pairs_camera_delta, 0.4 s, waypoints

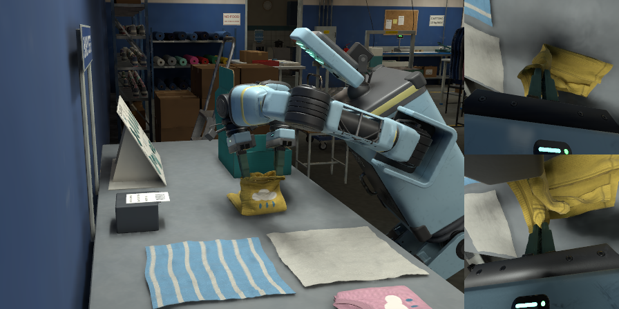R 136 51 1450, -5 99 -10, -29 8 95, 4. L 39 61 1425, 20 98 -4, -21 8 98, 4. Base. Camera 515, 0 -97 -24

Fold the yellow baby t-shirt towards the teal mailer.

R: position x=-11 y=-6 z=+29 rotation rx=-5.9 ry=-0.1 rz=-1.2 grip=-4 | L: position x=-10 y=-6 z=+29 rotation rx=-5.8 ry=+1.1 rz=-1.0 grip=-4 | base forward=+0 left=+0 turn_left=+0.0
